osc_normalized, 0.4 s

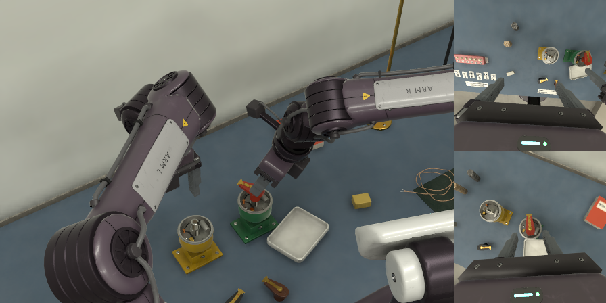R 539 -124 161, 33 18 -93, 47 -88 0, 52. L 512 98 266, 0 0 -100, 0 -100 0, 110. Camera -183 372 1208, 58 -33 -74, -52 -86 -2

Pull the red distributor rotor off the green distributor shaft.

[-0.006, 0.004, 0.007, 0.000, 0.000, 0.000, 0.05, -0.008, 0.003, 0.005, 0.000, 0.000, 0.000, -1.00]
